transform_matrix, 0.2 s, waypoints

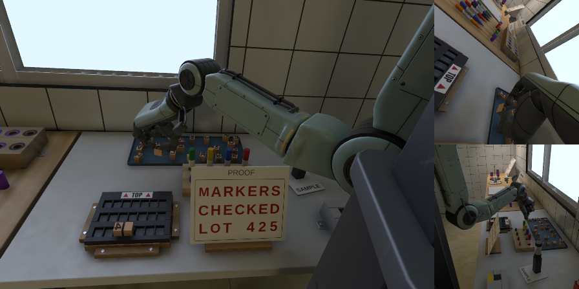R 313 452 71, 27 -2 -96, 6 100 0, 7, tips 22 37 129, 24 72 131, 8 53 76, -13 51 68. Base. Camera -239 199 470, 83 14 -54, 22 -97 8
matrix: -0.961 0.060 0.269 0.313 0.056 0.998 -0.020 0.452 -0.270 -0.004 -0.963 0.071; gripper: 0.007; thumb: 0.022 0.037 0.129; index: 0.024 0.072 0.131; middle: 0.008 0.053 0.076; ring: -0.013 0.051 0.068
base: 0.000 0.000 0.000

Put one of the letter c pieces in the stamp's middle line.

matrix: -0.940 0.224 0.257 0.288 0.213 0.975 -0.071 0.440 -0.266 -0.012 -0.964 0.077; gripper: 0.000; thumb: 0.022 0.045 0.126; index: 0.025 0.065 0.127; middle: 0.008 0.053 0.077
